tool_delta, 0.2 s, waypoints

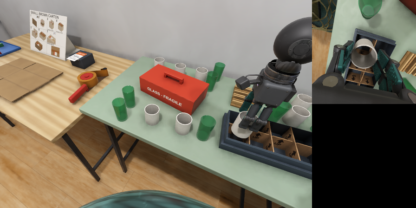R 289 351 297, 0 100 0, 39 0 92, 58. Base. Camera 497, 0 70 71, 100 0 0

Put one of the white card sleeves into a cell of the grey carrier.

R501499521500500500499 B500500500
